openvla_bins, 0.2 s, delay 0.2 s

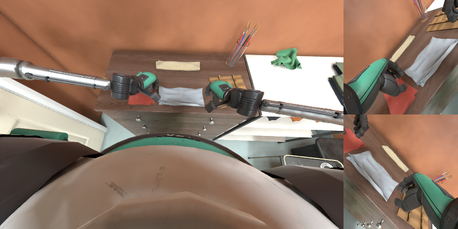R 177 -77 531, -1 26 97, -22 -94 25, 24, tips 15 27 124, 21 66 125, 4 66 125, -13 67 122, -28 69 109. L -88 -114 547, 3 28 96, -39 89 -25, 24, tips 15 -27 124, 21 -66 125, 4 -67 126, -13 -67 122, -28 -69 109. Base. Head 6 66. Camera 721, 0 -38 -92

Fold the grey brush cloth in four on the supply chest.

128 123 127 122 126 118 64 128 128 128 128 128 128 128 128 128 128 128 128 128 128 128 128 117 129 123 132 142 64 128 128 128 128 128 128 128 128 128 128 128 128 128 128 128 128 128 128 128 128
